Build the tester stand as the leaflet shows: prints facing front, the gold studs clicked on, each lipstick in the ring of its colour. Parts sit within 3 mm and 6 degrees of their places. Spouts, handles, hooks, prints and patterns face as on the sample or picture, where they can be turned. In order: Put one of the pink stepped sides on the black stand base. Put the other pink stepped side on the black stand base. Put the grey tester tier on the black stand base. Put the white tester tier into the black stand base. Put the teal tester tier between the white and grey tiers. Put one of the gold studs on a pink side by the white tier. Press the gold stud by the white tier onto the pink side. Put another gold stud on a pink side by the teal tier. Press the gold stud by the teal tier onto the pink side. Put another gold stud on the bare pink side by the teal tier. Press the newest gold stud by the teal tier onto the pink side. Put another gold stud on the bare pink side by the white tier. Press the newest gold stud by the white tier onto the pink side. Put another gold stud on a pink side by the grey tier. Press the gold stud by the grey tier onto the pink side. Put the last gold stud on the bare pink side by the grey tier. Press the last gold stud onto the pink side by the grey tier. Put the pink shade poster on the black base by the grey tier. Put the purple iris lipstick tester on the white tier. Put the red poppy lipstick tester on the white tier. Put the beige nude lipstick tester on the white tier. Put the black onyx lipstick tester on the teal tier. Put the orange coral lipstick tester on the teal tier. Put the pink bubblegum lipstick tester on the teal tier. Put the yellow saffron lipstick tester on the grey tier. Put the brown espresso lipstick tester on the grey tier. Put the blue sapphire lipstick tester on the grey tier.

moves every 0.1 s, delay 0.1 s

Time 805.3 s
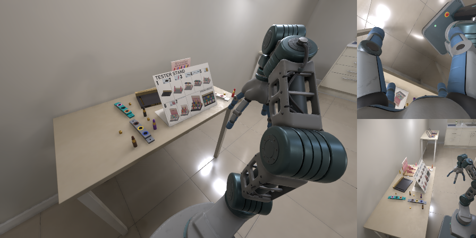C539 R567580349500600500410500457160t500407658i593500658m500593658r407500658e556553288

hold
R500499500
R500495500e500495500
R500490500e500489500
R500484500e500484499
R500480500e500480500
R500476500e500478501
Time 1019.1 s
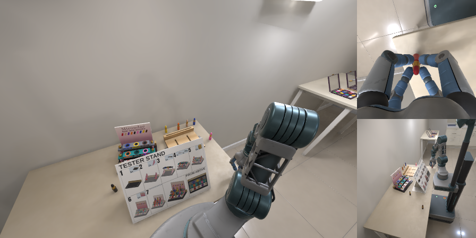C539 R588677350500600500417500555018t500482657i519500657m500519657r481500657e566555311

Rt500505500i495500500m500495500r505500500
Rt500500499i495500500m500501500r501500500
Rt500503498i496500497m500495497r505500497
Rt500507496i489500494m500488494r512500494
Rt500512494i484500490m500481490r518500490
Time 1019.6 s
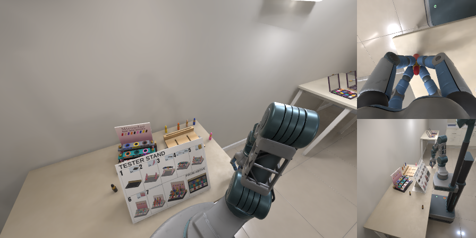C539 R588677350500600500417500555013t500485657i515500658m500517657r484500658e566555311

Ri483500490m500482490r518500490
hold
Ri484500491
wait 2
R500487500
R499472501
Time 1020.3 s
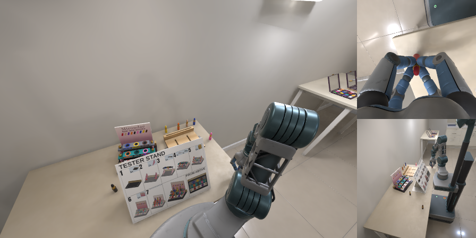C539 R588677350500600500417500555010t500486657i514500657m500515657r485500657e566554310

R494460506
R487456513
R477460524
R469467531
R464471536
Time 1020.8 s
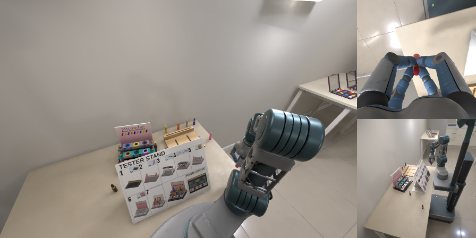C539 R581657357500600501417500555010t500486657i514500657m500515657r485500657e556552301

R464472536
R464472535
R464472535
R463472534
R462474532
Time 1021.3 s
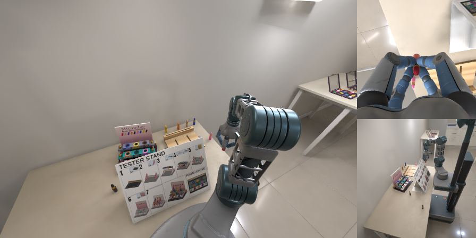C539 R562642375500600500417500555010t500486657i514500657m500515657r485500657e549552309

R457478527
R451484520
R446492509500499500500e486500507
R444498500e487500502
R444503493
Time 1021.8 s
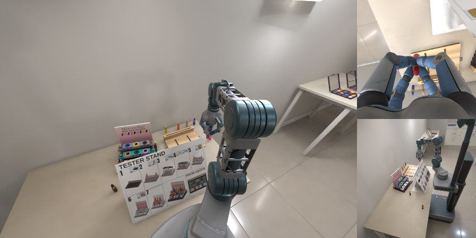C539 R541634385500600500416500555010t500486657i514500657m500515657r485500657e543553314

R444506491
R444507489
R445507489
R445507489
R444507489
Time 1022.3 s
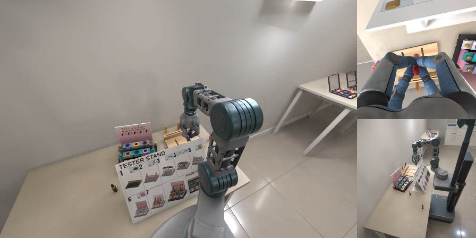C539 R508637380501600500416500555010t500486657i514500657m500515657r485500657e532552315

R444507489
R445507489
R445507489
R445507489
R444507489
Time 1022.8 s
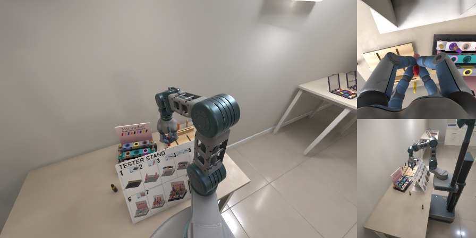C539 R479640374501600500416500555010t500486657i514500657m500515657r485500657e519553319

R444507489
R445507489
R445507489
R445507489
R444507490
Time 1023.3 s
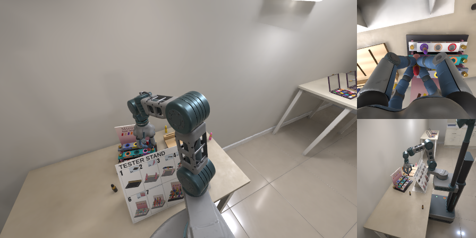C539 R450644368501600500416501555010t500486657i514500657m500515657r485500657e500555324

R444507490
R447509490
R459517491
R473526494
R487530498
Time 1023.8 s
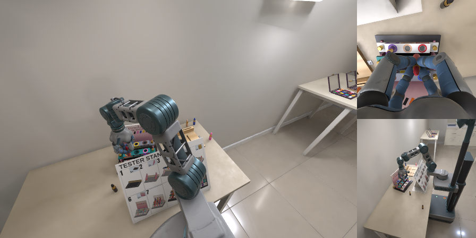C539 R425651363501600500416501555010t500486657i514500657m500515657r485500657e481560327

R496528500
R501521500
R501513500
R500506500
hold
